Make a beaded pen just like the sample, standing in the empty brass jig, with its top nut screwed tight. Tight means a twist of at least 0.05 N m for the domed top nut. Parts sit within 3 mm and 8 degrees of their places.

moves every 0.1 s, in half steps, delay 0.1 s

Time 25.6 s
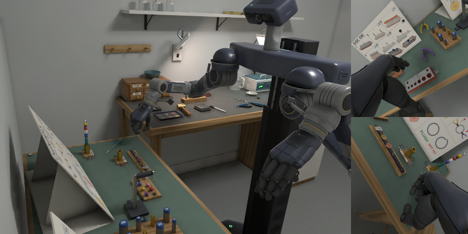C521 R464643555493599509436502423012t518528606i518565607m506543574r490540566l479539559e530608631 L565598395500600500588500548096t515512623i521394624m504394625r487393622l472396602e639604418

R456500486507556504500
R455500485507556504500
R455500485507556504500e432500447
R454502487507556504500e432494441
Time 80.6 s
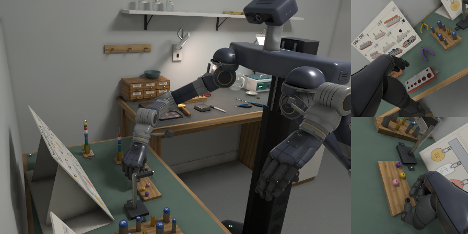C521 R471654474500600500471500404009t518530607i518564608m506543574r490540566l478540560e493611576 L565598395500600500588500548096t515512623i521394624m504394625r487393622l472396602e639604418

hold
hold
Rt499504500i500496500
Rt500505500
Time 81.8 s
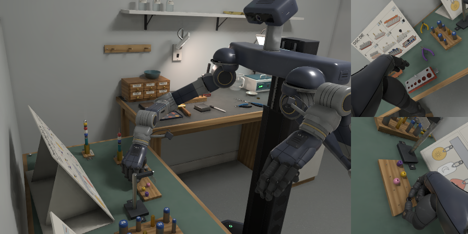C521 R471655474500600499471499404001t518534606i519558607m506543573r490540565l478540559e493612576 L565598395500600500588500548096t515512623i521394624m504394625r487393622l472396602e639604418

Rm500500497r500500497l501501498
Rm500500497r500500497l500500498
Ri501496499m500500497l500500498
Rt501503499m500500497r500500497l500500498
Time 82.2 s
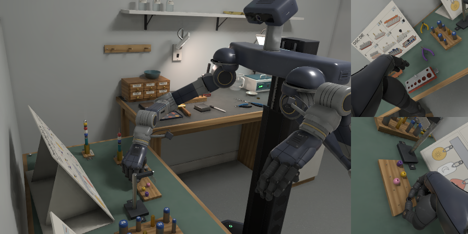C521 R471655474500600499471499404001t518535606i518557607m507544569r490540561l479540556e493612576 L565598395500600500588500548096t515512623i521394624m504394625r487393622l472396602e639604418

R502500504m500500497l500501498
R502488504m500500497r500501498l500501498
R502472504
R494448510
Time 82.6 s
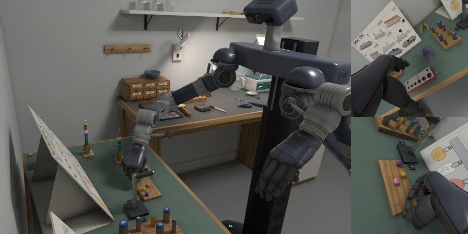C521 R471654474500600500471500404001t518535606i519557608m507544565r490541559l478541553e493611576 L565598395500600500588500548096t515512623i521394624m504394625r487393622l472396602e639604418

R487430521t500504498i500496498m500501499r500501499l500500499
R477418539e482460524
R466416555
R462416562
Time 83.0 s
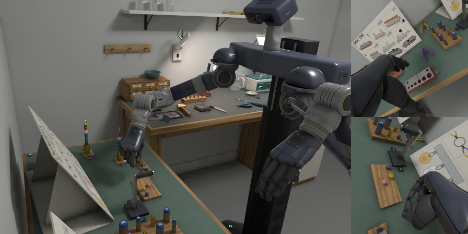C521 R467638480499600499471499404001t518535606i518557608m507544564r490542558l478541552e490605579 L565598395500600500588500548096t515512623i521394624m504394625r487393622l472396602e639604418

R461418564
R458424567
R456434573e496464539
R449448580
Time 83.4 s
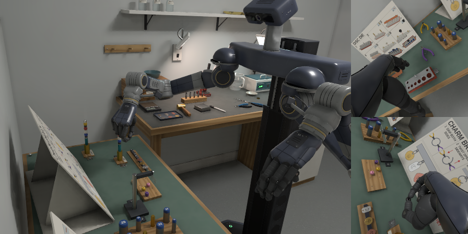C521 R458621495500600499471499404001t518535606i518557608m507545564r490542558l478541552e488598588 L565598395500600500588500548096t515512623i521394624m504394625r487393622l472396602e639604418

R447460583
R457478571
R468492552
R484498528
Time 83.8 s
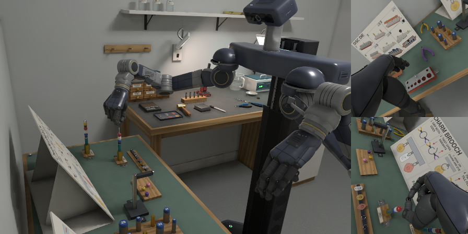C521 R448614511500600499471499404001t518535606i518557608m507545564r490542558l478541552e490594596 L565598396500600500588500548096t515512623i521394624m504394625r487393622l472396602e639604418

hold
hold
hold
hold
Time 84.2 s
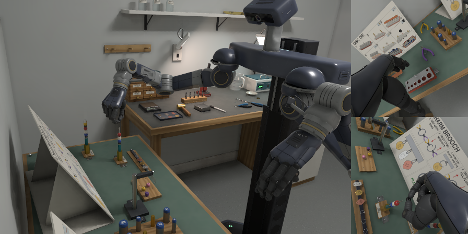C521 R446614513500600499471499404001t518535606i518557608m507545564r490542558l478541552e490594597 L565598395500600500588500548096t515512623i521394624m504394625r487393622l472396602e639604418

hold
R503514500
R504526498e505508504
R504524498e503506503
R503514500t499503499i501495497r500501499
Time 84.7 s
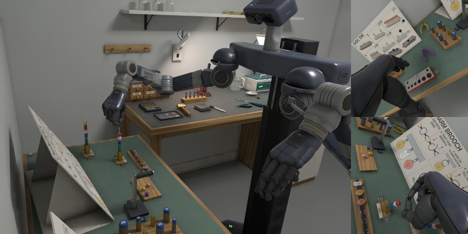C521 R447617512500600500471500404001t518535606i518557608m507545564r490542558l478541552e491595598 L565598395500600500588500548096t515512623i521394624m504394625r487393622l472396602e639604418

R502512501
R502512501
R500518503
R500522503
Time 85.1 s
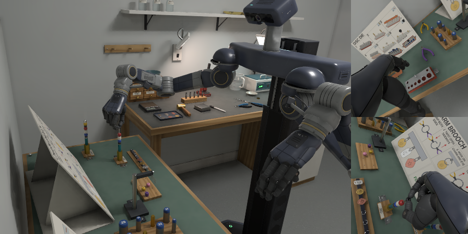C521 R447620512500600499471499404001t517534606i519556608m507545564r490542557l478541552e491597598 L565598395500600500588500548096t515512623i521394624m504394625r487393622l472396602e639604418

R502522501
R502518501i501496498
R502510501t500502500i500497499m500500502r500500501l501500501
Rr500499502l501500502
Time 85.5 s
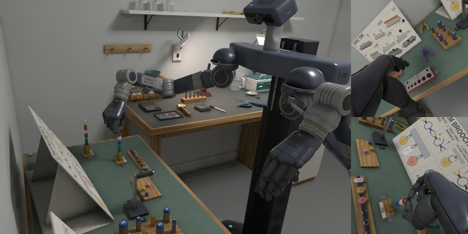C521 R447625512500600499471499404001t517534606i519556608m507545564r490542557l478541552e493600598 L565598395500600500588500548096t515512623i521394624m504394625r487393622l472396602e639604418

Rm500499503
Rr500499502
hold
Ri500498499
Rt500501500i500499500
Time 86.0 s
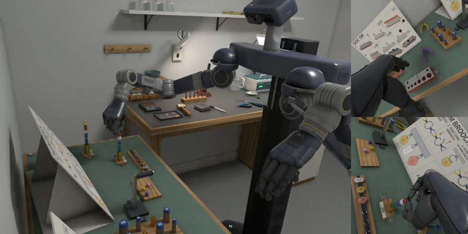C521 R447625512500600499471499404001t517534607i519556608m507543567r490541560l479541554e493600598 L565598395500600500588500548096t515512623i521394624m504394625r487393622l472396602e639604418

Rt500499500i500501500m500500499r500500499
Rt500497500i500502500
Rt500496500i500504500
Rt500495500i499505500
Rt500497500i499506500m500500504r500500502l500500502
Rt500499500m500500506r500499504
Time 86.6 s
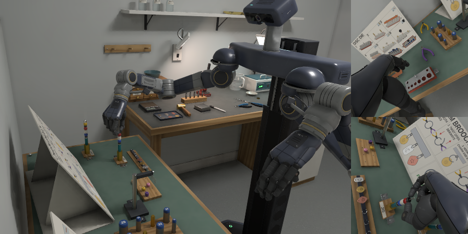C521 R447625512500600500471500404007t517530607i518560608m507543566r490541559l479541554e493600598 L565598395500600500588500548096t515512623i521394624m504394625r487393622l472396602e639604418

Rm500500506r500499504l500500503
Rt500501500m500500504r500499504
Rl500500502
hold
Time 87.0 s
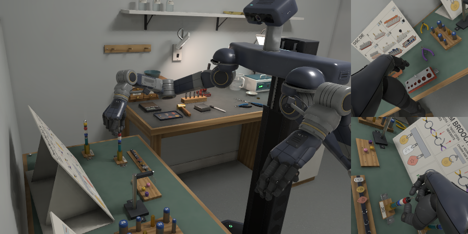C521 R447625512500600499471499404010t517529607i517564608m507543573r491540564l478541557e493600598 L565598395500600500588500548096t515512623i521394624m504394625r487393622l472396602e639604418

Rm500500501r500500501l500499501
R502496501l501498502
R503478503
R503458500500502500500t500499500i500501500
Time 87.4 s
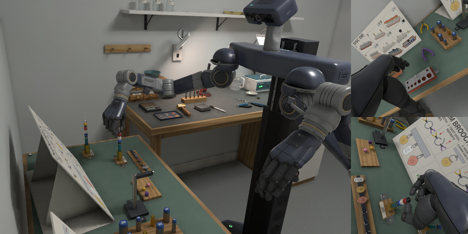C521 R447625512500600499471499404009t517530607i517565608m507543574r491540565l479540559e493600598 L565598395500600500588500548096t515512623i521394624m504394625r487393622l472396602e639604418

R510450485502512501500
R523454467503526500500e482466484
R537474445501538498500e481472473
R546498428500546500500e481484460
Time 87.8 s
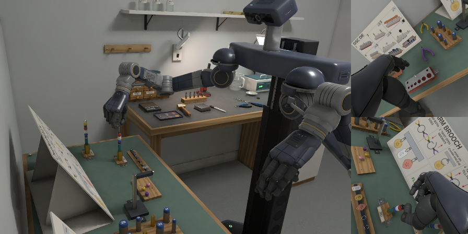C521 R449615508500600501461500408010t517529607i517565608m507543574r491540566l479539560e490594596 L565598396500600500588500548096t515512623i521394624m504394625r487393622l472396602e639604418

R549520421500544500500e482494445
R549534421500540500500e485506437
R547544427499542502500e489510427
R547550430499544502500e492512420
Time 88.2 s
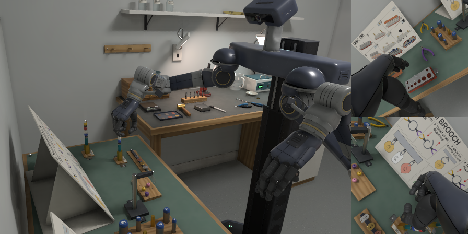C521 R459619491500600501434501425010t517529607i517565608m507543574r491540566l479539560e486593585 L565598395500600500588500548096t515512623i521394624m504394625r487393622l472396602e639604418

R546552431498546499500e499514407
R544556430498548499500e507516400
R543558431499546502500e515518397
R542556436499542502500e522518400
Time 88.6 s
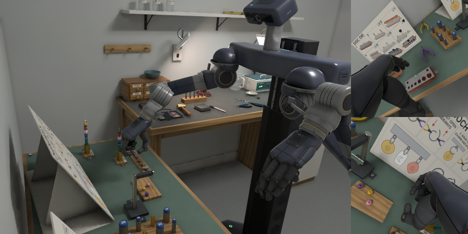C521 R469631475501600501412501453010t517529607i517565608m507543574r491540566l479539560e485596565 L565598395500600500588500548096t515512623i521394624m504394625r487393622l472396602e639604418

R534548448500532500500e525514416
R526536464500522500500e521508442
R514518483500512500500
R505504497
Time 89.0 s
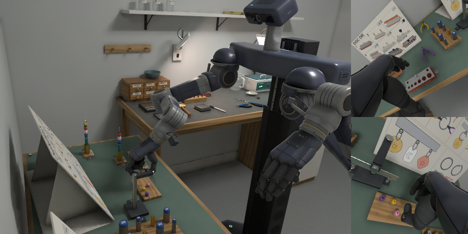C521 R476642463501600501403501476010t517529607i517565608m507543574r491540566l479539560e490599547 L565598395500600500588500548096t515512623i521394624m504394625r487393622l472396602e639604418

hold
hold
R503516497499500502500
R504534493
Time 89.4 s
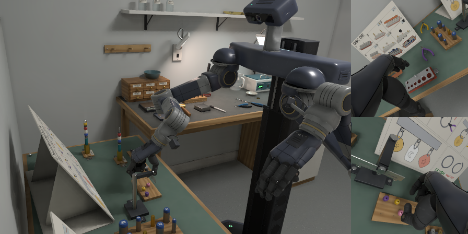C521 R477643462500600501402501478010t517529607i517565608m507543574r491540566l479539560e491599546 L565598395500600500588500548096t515512623i521394624m504394625r487393622l472396602e639604418

R502544494
R501544496497498500500
R501534498
R500520503
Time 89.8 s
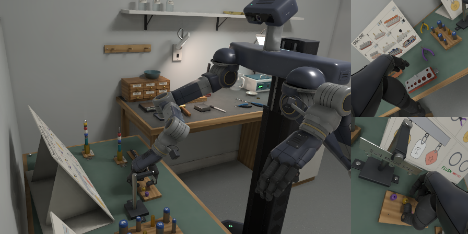C521 R477652460500600500403500477010t517529607i517565608m507543574r491540566l479539560e493603545 L565598395500600500588500548096t515512623i521394624m504394625r487393622l472396602e639604418

R502508504
R500502503
hold
Rt500504500i500495500
